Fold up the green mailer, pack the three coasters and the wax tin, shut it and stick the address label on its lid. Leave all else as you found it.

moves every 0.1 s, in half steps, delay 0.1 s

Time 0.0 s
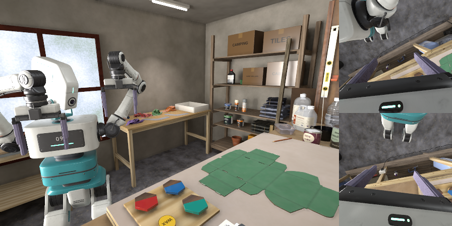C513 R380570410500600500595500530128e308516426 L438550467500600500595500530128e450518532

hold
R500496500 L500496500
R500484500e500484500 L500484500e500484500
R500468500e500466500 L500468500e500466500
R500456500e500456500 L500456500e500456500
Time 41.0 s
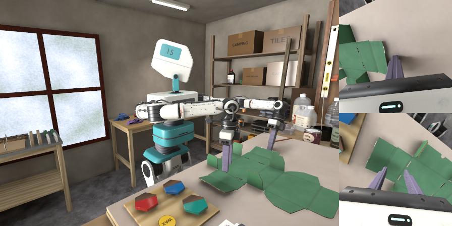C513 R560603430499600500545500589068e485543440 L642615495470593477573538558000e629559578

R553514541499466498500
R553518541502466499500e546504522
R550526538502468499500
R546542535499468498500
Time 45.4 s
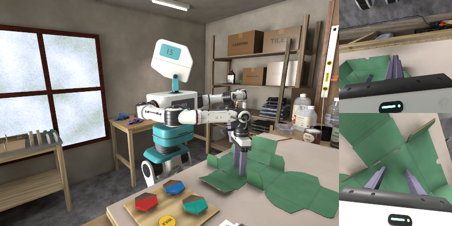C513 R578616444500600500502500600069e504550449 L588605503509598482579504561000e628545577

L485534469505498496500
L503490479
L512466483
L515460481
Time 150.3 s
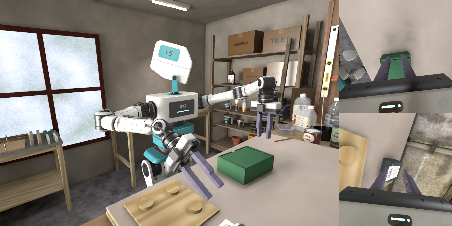C513 R528585362555552435543415469050e426551444 L614582463502600497552497415035e612535537

R475530448500534491500
R492524470502522495500
R497510490
hold
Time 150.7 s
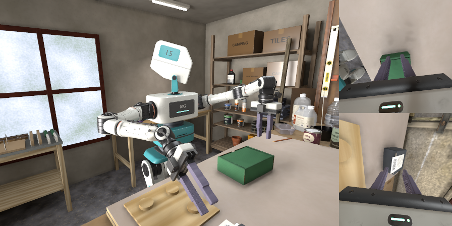C513 R523589353544550425531414460050e429554443 L614582462502600497552497415035e612535537

hold
R521522474
R538540450
R533536455
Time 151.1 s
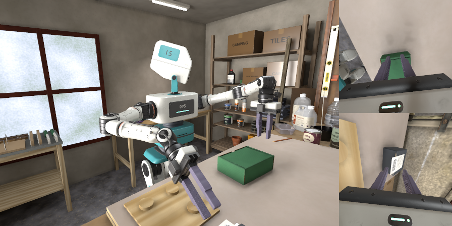C513 R526592349543550425531414460050e432555442 L614582463502600497552496415035e612535537

R518518473
R505504488
R501502497
hold
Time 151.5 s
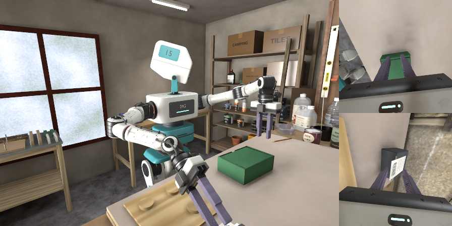C513 R530596344543550425531414460050e440557440 L614582463502600497552496415035e612535537

R500500500500500500460
R500500500500500500460
R500500500498500501460
hold
R500500500500500500462
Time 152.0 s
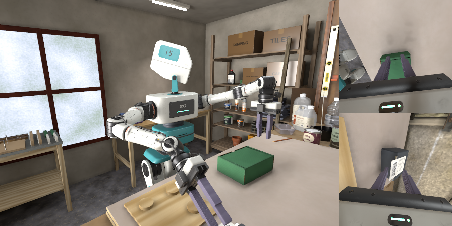C513 R530596344543550425531413461037e440557440 L614582463502600497552497415035e612535537

hold
hold
R500500500
hold
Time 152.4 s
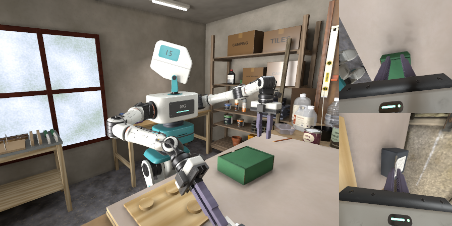C513 R530596344544549425531413461001e440557440 L614582463502600497552497415035e612535537

hold
hold
hold
R492462515502498499500e480476505 Le501500502
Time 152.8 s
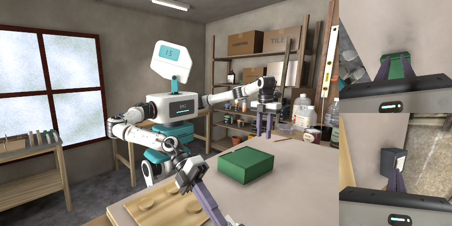C513 R530596344544549425531413461000e440557440 L614582463502600497552497415035e612535537

R487422533502492499500e464460509
R496404555500480500500e450462516
R509422564499470498500e451474517
R523456569501464497500
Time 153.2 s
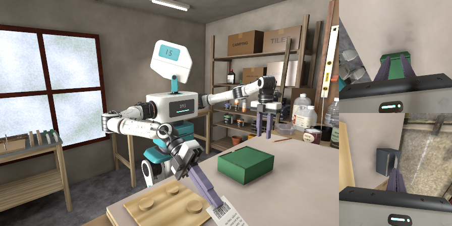C513 R528583351549549428533413463000e433551442 L614582463502600497552496415035e612535537

R532482575501462497500
R537494580498462496500
R538502582498460496500
R538504582501460497500
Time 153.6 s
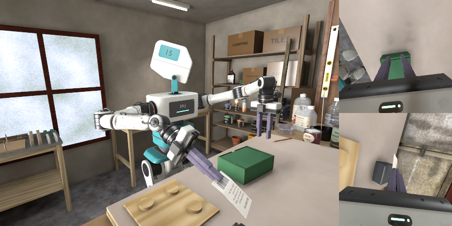C513 R534577367568548444540412474000e425551445 L614582463502600497552497415035e612535537

R538504582501462497500
R539502584498462496500
R537502584498462496500
R536504583501462497500e505512497
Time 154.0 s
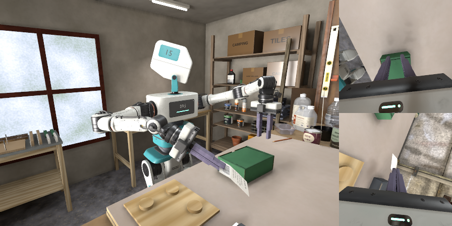C513 R542577385582546465544411486000e422554446 L614582463502600497552497415035e612535537

R538504582501460497500e511512495
R539504584499460498500e516514492
R539504584499462498500e521518492
R542502582500462496500e530520488
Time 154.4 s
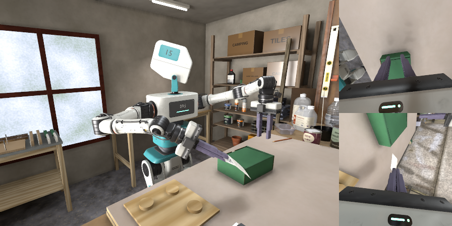C513 R550578403589544490544410499000e424556445 L614582463502600497553497415035e612535537

R545504578500462496500e538518486
R557506577499468498500e551514482
R569506578499472498500e556508482
R575508577499474498500
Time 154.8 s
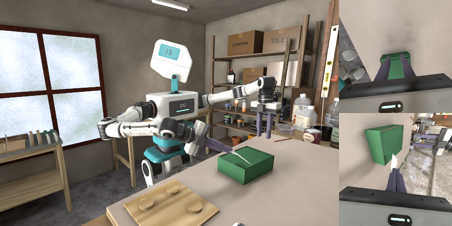C513 R560579421590542514541409511000e432560442 L614582463502600497553497415035e612535537

R577506571499476498500
R577506571501476497500
R571506568501476497500
R545504542500486500500
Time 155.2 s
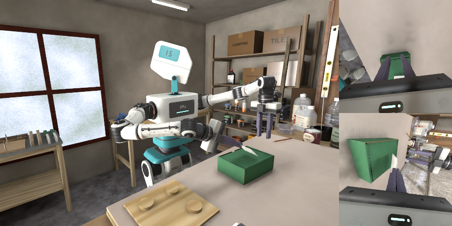C513 R577580438586541531536409519000e448563439 L614582463502600497552496415035e612535537

R516502514500496500500
hold
hold
hold
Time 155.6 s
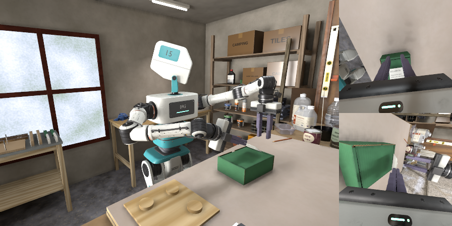C513 R583581443584540537535409521000e454564438 L614582463502600497552496415035e612535537

hold
R497514499
R495530498e492508502
R491536495
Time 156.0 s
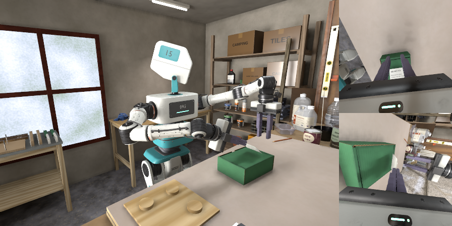C513 R582582443584540537535409521000e454564439 L614582463502600497552497415035e612535537

R488534495 L496504497
R488536495 L476518487
R490534494 L452532475
R491532495 L441538466
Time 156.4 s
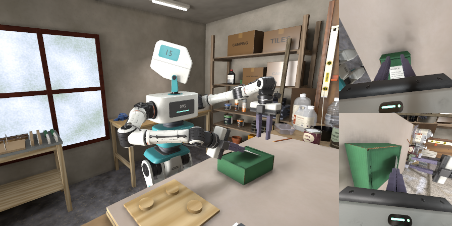C513 R580590442584540537535409521000e452568439 L612584461502600497553497415035e612536536

R494526496 L440538465
R497518499 L440538465
R500510500 L444536467e472512469
R500506500 L466542481e487514482
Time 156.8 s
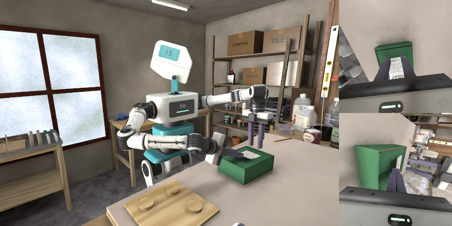C513 R579595441584540537535409521000e451571440 L599592454502600497552497415035e606540529

L488544495e504518498
L500530500
L500512500
R503498501500500500500 L496502495
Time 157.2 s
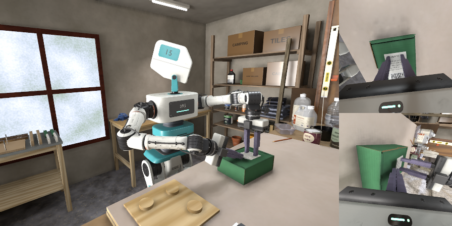C513 R579596441584540537535409521000e451571440 L595599451502600497553496415035e605542527

L487492491
L472490483
L465494479
L472508483
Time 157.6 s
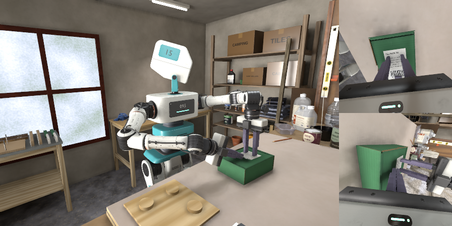C513 R579596441584541537535409521000e451571440 L592598449502600497552497415035e602542525

R499500498500500500510 L485520492
R500500500 L496516497
L497514499
hold
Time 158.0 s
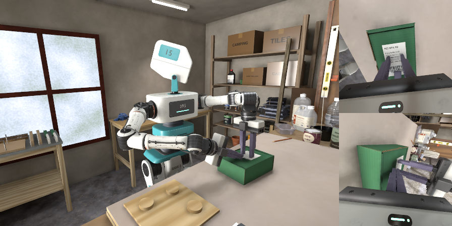C513 R579597441584541536535409522000e451571440 L588599447502600497553496415035e599542522

hold
hold
R496504497
R485500492
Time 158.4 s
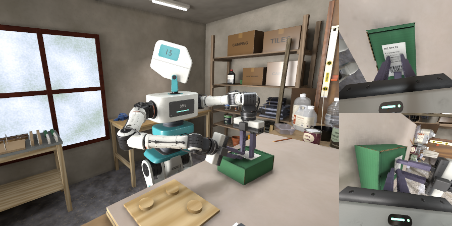C513 R579596442584540537534409522010e451571440 L588599447502600497553496415035e599543522

R471494481
R451484468
R439476463 L499510498
R439474463492494502500e463478502 L492500493
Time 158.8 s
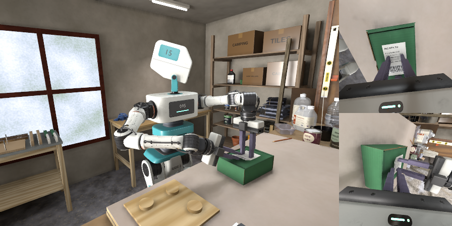C513 R573594438584540537535409521010e446571440 L588599447502600497552496415035e599543522

R442474464482490504500 L480490487
R446474466480488505500 L465488479
R445474469480486505500 L456494475
R446474466479488503500 L464510477
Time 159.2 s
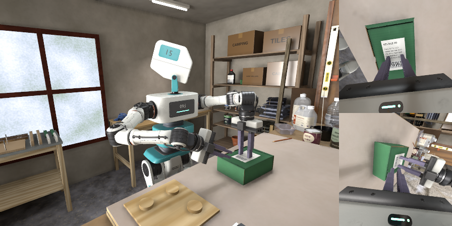C513 R560588430581546537535412533010e440566440 L584597444502600497552497415035e595542520

R449478469480488505500 L480522487
R470486484487492504500 L494516496
hold
L497512499
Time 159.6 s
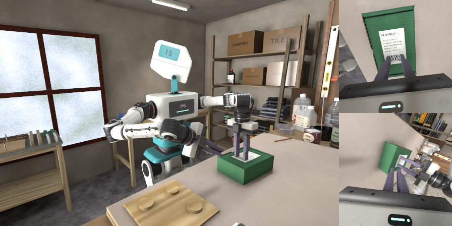C513 R550583424576553537534419547010e438562440 L579599441502600497553496415035e590543517

R501502497
R498500496500500500540 L499506498500500500540
R482488491494496501540 L506474504500500500540
R465474484486492503540 L517440512500500500540e506466513
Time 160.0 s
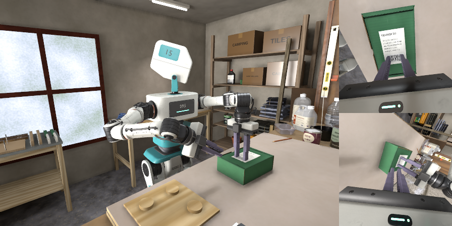C513 R550583424576554537534419548010e437562440 L579599441502600497553497415036e590543516

R458468483482490504540 L539430530500500500540e528460526
R459468484480488505540 L559442543500500500540e548466539
R460470482480488505540 L568450547500500500540
R460470482482488504540e495472503 L568452549501500502522
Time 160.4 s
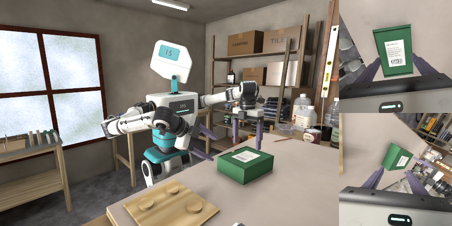C513 R541576420572561535532428561090e436558441 L588585448502600497553496415117e595536522

R457468481482490504530 L566452548
R461470484482490504500 L562456545
R475482490 L538472528
R492496497496498502500
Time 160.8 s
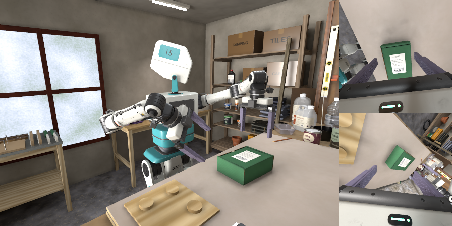C513 R532570416568567531529437572128e434552441 L602575458501600496553496415128e605532531

R499502498
hold
L501500502
hold
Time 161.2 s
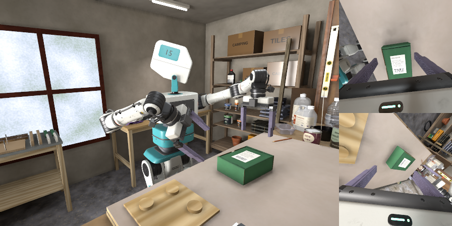C513 R532570416567567531529438573128e434552441 L602575459501600497553497415128e606531532

hold
hold
hold
hold
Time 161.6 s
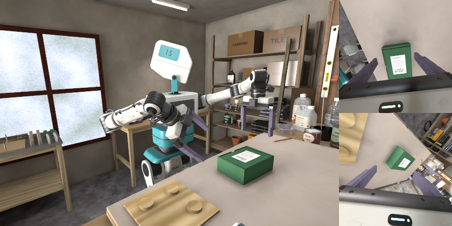C513 R532570416567567531529438573128e434552441 L602575459501600497553497415128e606531532

hold
hold
hold
hold
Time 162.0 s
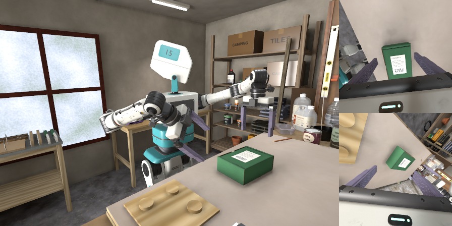C513 R532570416567567531529438573128e434552441 L602575459501600497553497415128e606531532

done
